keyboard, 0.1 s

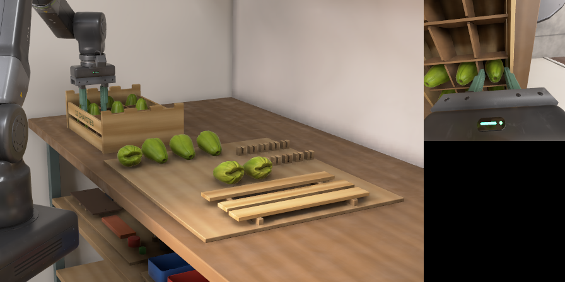R -313 434 1856, 0 100 -1, -87 0 -48, 44. Camera 505, 0 27 96, 100 -1 0

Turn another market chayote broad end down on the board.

> d3 r18 s4
